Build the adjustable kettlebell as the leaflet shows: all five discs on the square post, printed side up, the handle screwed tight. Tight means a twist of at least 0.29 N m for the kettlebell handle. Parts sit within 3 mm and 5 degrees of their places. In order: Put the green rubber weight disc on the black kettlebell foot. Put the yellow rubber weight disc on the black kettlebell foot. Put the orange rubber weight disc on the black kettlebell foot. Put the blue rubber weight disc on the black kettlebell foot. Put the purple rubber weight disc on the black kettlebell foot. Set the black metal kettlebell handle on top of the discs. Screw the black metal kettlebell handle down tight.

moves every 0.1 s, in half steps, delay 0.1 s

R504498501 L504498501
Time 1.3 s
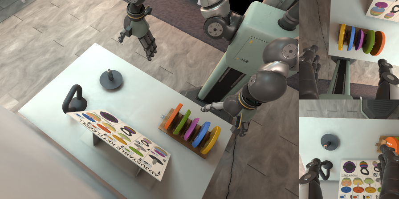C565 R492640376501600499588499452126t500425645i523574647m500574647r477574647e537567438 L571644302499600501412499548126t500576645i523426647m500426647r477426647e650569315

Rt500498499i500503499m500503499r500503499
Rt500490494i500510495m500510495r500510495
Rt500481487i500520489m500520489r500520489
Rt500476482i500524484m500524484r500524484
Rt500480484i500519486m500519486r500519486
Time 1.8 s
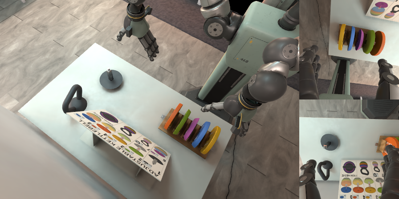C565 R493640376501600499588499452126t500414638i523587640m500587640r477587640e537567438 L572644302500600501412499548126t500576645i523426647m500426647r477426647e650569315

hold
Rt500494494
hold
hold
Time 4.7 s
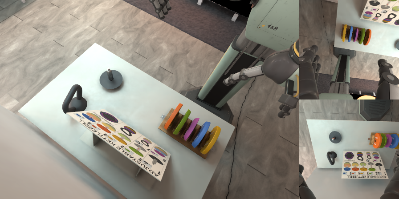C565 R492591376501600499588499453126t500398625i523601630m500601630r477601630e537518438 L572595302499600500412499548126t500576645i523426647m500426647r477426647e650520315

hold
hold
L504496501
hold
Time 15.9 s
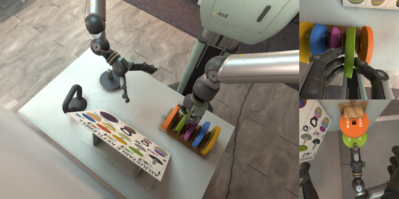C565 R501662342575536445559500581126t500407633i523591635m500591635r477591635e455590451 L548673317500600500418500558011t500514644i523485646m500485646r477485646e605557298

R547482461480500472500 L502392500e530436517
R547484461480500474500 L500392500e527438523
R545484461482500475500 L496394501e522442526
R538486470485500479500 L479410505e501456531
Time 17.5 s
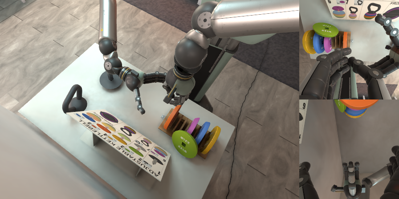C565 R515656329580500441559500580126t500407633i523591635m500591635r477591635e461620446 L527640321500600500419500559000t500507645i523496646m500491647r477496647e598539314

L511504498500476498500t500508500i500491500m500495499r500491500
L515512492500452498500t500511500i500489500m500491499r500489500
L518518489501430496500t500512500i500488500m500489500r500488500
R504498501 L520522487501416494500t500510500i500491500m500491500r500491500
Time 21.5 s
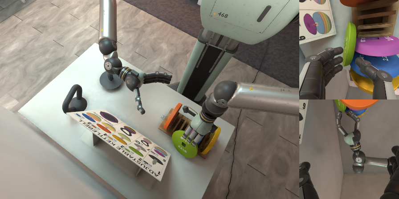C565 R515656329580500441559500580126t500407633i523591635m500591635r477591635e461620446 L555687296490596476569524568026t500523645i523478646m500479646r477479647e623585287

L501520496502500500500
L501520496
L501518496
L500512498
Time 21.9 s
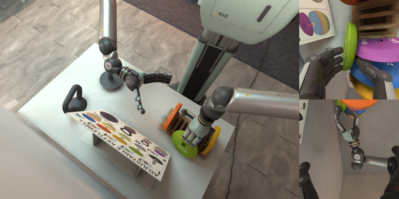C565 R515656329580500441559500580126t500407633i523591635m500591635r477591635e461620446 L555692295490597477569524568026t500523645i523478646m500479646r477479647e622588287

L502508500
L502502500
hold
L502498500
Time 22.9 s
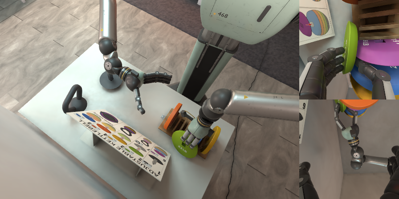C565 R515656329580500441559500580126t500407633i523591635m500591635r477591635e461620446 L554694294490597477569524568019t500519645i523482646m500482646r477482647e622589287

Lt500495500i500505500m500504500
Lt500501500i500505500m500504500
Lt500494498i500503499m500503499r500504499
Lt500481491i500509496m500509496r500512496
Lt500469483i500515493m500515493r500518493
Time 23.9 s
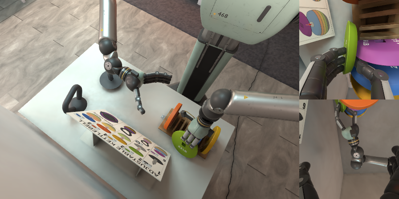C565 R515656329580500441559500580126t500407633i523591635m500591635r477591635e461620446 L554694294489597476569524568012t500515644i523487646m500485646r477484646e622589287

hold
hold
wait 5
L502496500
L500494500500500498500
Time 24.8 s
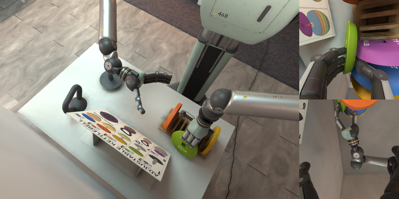C565 R515656329580500441559500580126t500407633i523591635m500591635r477591635e461620446 L554694294489597476569524568012t500515644i523487646m500485646r477484646e622588287

L496492497503500494500
L491490492508500491500
L488484488510500488500
L486474486511500484500
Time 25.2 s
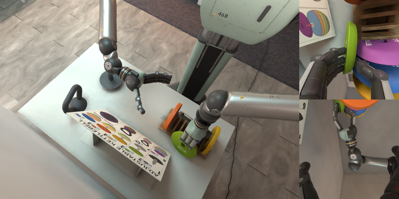C565 R515656329580500441559500580126t500407633i523591635m500591635r477591635e461620446 L552693293494598480570518569012t500515644i523487646m500485646r477484646e619588288

L484464487513500484500
L482448487513500486500t500470482i500519491r500519492e463464514
L486428489512500490500e462442518
L491414492509498493500e477422516
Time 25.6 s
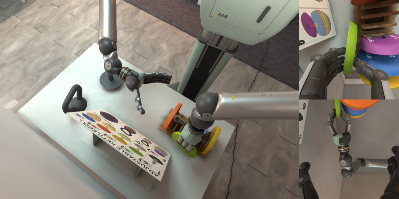C565 R515656329580500441559500580126t500407633i523591635m500591635r477591635e461620447 L549686290506599490572503570011t500514643i523486647m500485646r477483647e611584290

L497410495506498499500e496424512
L502408498506500503500e513436506
L502404498505500505500e519434507
L502402498505500507500e520430512
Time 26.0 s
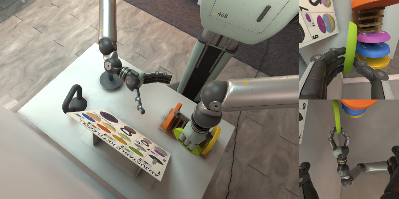C565 R515656329581500441559500581126t500407633i523591635m500591635r477591635e461620447 L547667289506600495571499570011t500514643i523486647m500485646r477483647e611568292

L502404502505502507500e522436512
L499408508505506505500e516450513
L494416511505514505500t500471484m500519492e507446519
L486434522504528503500e495444528
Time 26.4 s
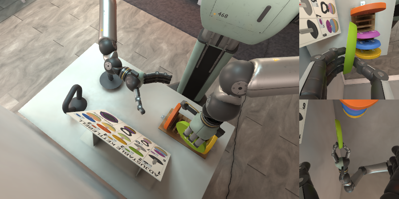C565 R515656329581500441559500581126t500407633i523591635m500591635r477591635e461620447 L547648290502600498574500567011t500514643i523486647m500485646r477483647e616555295

L481452531504538503500e483458528
L476472536502544500500e476476522
L476484536502548500500e472484520
L475494538502550500500e470490519
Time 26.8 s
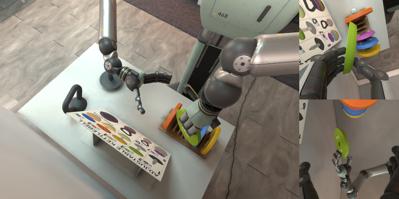C565 R515656329580500441559500580126t500407633i523591635m500591635r477591635e461620447 L541640296501600499590500543011t500514644i523486647m500485646r477483646e614546300

L475496540502550502500e470490521
L475494540502550502500e471496517
L475494540500550500500
L475496540500550500500
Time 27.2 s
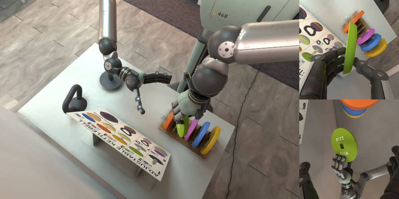C565 R515656329580500441559500580126t500407633i523591635m500591635r477591635e461620447 L535641304500600500600500506011t500514644i523486647m500485646r477483647e608544304

L475496538502548500500
L475494538502548500500
L475494538502548502500
L478494537500546502500
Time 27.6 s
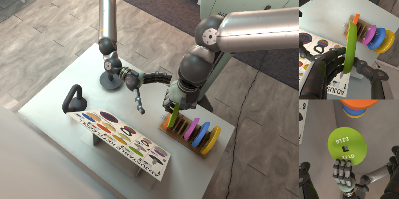C565 R515656329580500441559500580126t500407633i523591635m500591635r477591635e461620447 L529641313500600500595500469011t500514644i523486647m500485646r477483647e601543308

L480494535500544500500
L485494528500534500500
L491494519502522500500e483494519
hold
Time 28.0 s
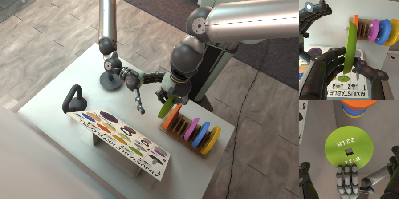C565 R515656329580500441559500580126t500407633i523591635m500591635r477591635e461620446 L524642319500600500582500443011t500514644i523486647m500485646r477483646e596542313

L504492503500502500500
hold
hold
hold
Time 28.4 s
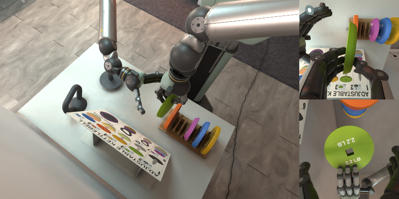C565 R515656329580500441559500580126t500407633i523591635m500591635r477591635e461620446 L524642320500600500581500441011t500514644i523486647m500485646r477483647e596541314

hold
Lt500472485i500520490m500520491
L506492503
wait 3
R509498497t500503502i500497502m500497502r500497502
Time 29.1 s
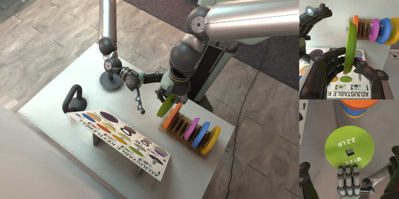C565 R515656329580500441559500580126t500407633i523591635m500591635r477591635e461620447 L524642320500600500581500441011t500514644i523486647m500485646r477484646e596541314

R515498494500502500500t500504504i500496504m500496504r500496504
R526498488498504498500t500504503i500496503m500496503r500496503
R535498484498504498500t500505504i500495504m500495504r500495504
R538498480498506498500t500507504i500494504m500494504r500494504
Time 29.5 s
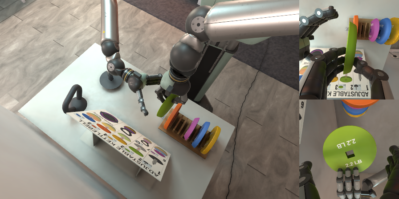C565 R519656326579499439561500579126t500411637i523587639m500587639r477587639e462624445 L524642320500600500581500441011t500514644i523486647m500485646r477484646e596541314

R536498480498506500500i500494504m500494504r500494504
R529500487498504500500t500505504i500494504m500494504r500494504
R519498493t500503502i500495503m500494503r500494503
R511498498t500504502i500494503m500494503r500494503
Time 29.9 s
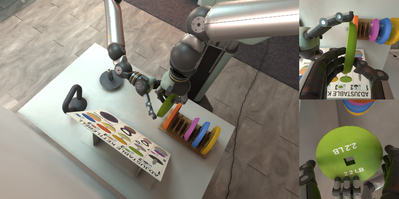C565 R525656323577497437563500577126t500416640i523581643m500581643r477581643e464628444 L524642320500600500581500441011t500514644i523486647m500485646r477484646e596541314

Rt500507504i500494503m500495503r500495503
Rt500504503m500501500
Rt500498499i500496502r500496502
Rt500501500i500501500m500497501r500499500
Rt500516506i500494502m500489504r500492503
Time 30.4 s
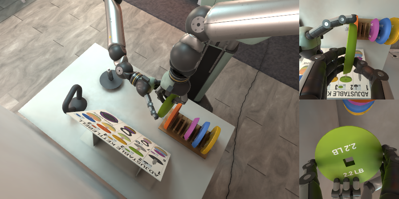C565 R525656322577497437563500577126t500418642i523576646m500580644r477576646e464629444 L524642320500600500581500441011t500514644i523486647m500485646r477484646e596541314

Rt500531509i500486504m500482506r500485504
Rt500542509i500478506m500477507r500478506
Rm500477507
Rt500542509i500478506m500475508r500477507
Rt500542508 L504498503t500478490i500516493m500515493r500515494
L502496502t500492497i500506498m500505498r500505498
Lt500501500i500499500m500499500r500499500
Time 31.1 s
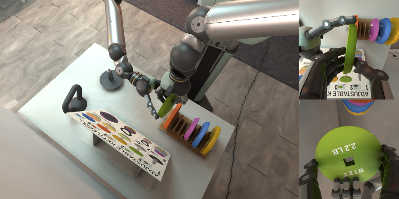C565 R525656322577498436564500577126t500422643i523574646m500577645r477574646e464629444 L524642320500600500581500441012t500515644i523486647m500485646r477484646e596541314

L504492503
L504492503t500500499i500499500m500499500r500499500
L504494503t500499499i500499500m500499500r500499500
R504494501 L504494503t500501499i500497500m500497500r500497500
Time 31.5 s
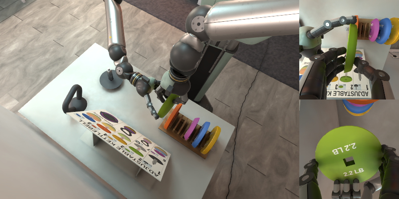C565 R525657322577498436564500577126t500422643i523574646m500578645r477574646e464629444 L524641320500600500581500441016t500518645i523485647m500484647r477483647e596541314

R504498501 L504486503t500502499i500496500m500496500r500497500
R502504502 L506478501
R496512510504502503500 L508466499500506500500
R485518518509502508500 L515458496500518500500i500497500
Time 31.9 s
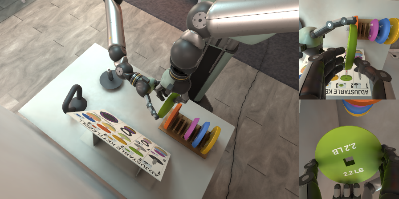C565 R525658322577498436564500577126t500422643i523574646m500578645r477574647e465629443 L524639320500600500581500441022t500520644i523482647m500480647r477480647e596540315

R465518537517502517500 L528468492500536500500t500501501
R444514553526504527500 L540486489500556500500t500502501
R432510566533506532500 L548504482500570500500e531476499
R428508569537506535500 L552516480500576500500e529478499
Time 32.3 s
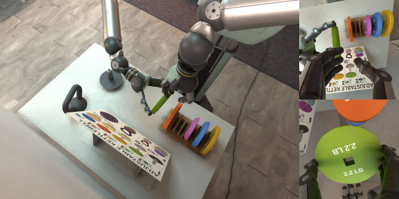C565 R517663330575516436566498575126t500422643i523574646m500577645r477574647e460617449 L529633318500600500562500422023t500521644i523479647m500480647r477479647e602534315

R425506571536506537500 L554522481500578500500
R423508570536506537500 L554524481502580500500m500499500
R426506569537506535500 L554526479500580498500
R425508571537506535500 L554528479500580500500e520488499
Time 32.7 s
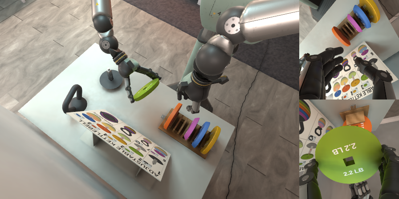C565 R500667345563552442570495571126t500422643i523574646m500577645r477574647e455583451 L539637314500600500508500400024t500522645i523479647m500479647r477479647e610530314

R425508571537506535500 L552532482500580500500e518490499
R425508573537506535500 L554534483500580500500e517498493
R425506571536506537500 L554536481500580500500e527520470
R428508569538506537500 L552538478502580500500e534536455
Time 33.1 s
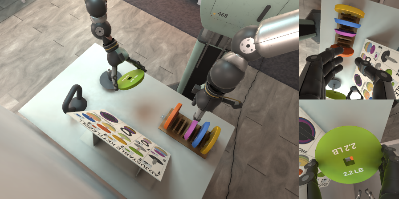C565 R483671360543580458575494566126t500422643i523573646m500577645r477574647e458560447 L550645309500600500449500414025t500522645i523479647m500479647r477479647e615528313

R428508567539506535500 L554540479502580500500e534542453
R428510565537506535500 L554540479500580500500e537546451
R431514561535506532500 L552542482500582500500e539552450
R440520557532506530500 L552544482500582500500e540556454
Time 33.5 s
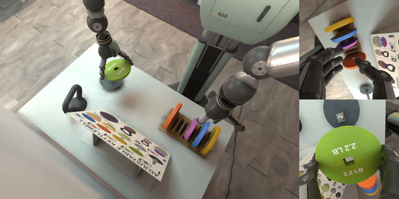C565 R467675375518597482579497562126t500421643i523573646m500577645r477574647e460549440 L561654304500600500410500457025t500522645i523479647m500479647r477479647e624536303

R458526542523504522500i500478506r500478505 L552544482500580500500e541556460
R475530528514502514500 L554544481500580500500e545556463
R487524514507500507500 L552542482500578500500e540548470
R497514506 L547538484500572500500e532540479
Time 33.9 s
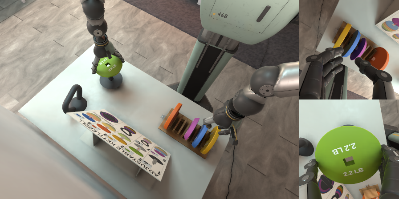C565 R456683384502600499581499559126t500421643i523573647m500577645r477574646e458550431 L572664299500600500401500517025t500522645i523479647m500479647r477479647e634548293

L538530488500554500500e529536483
L525518494500534500500e518524489
L512508498498518502500
hold
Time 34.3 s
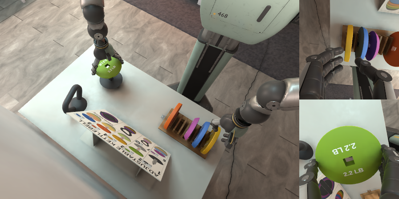C565 R456686385501600500581499559126t500421643i523573647m500577645r477574646e457552430 L579671296500600500417500555025t500522645i523479647m500479647r477479647e641555290

L502498500500500500500
hold
R504492501
hold
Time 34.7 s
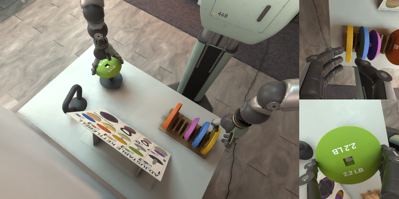C565 R456686385501600500581499559126t500421643i523573647m500577645r477574646e457552430 L580671296500600500418500557025t500522645i523479647m500479647r477479647e641556290

hold
hold
L504500501
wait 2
L504498501
hold
R504494503 L504502501
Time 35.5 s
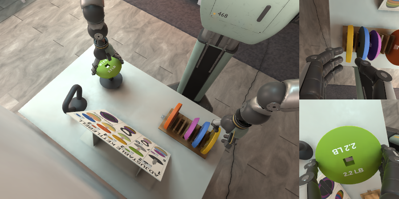C565 R456686385501600500581499559126t500421643i523573647m500577645r477574646e457552430 L580671295500600500418500557025t500522645i523479647m500479647r477479647e641556290

R504496501 L504508501
R504502501500502502500 L504518501
R504510501 L504528501500498500500e498538488
R504516501500502500500 L504536503e498548486
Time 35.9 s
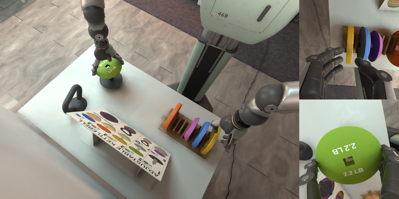C565 R456688385500600500581500558126t500421643i523573647m500577645r477574646e457553430 L580674295500600500418500557025t500522645i523479647m500479647r477479647e640557289

R504518499 L506536501e496538489
R504522501 L504530501
R504530501 L504524503
R504538501 L504522503
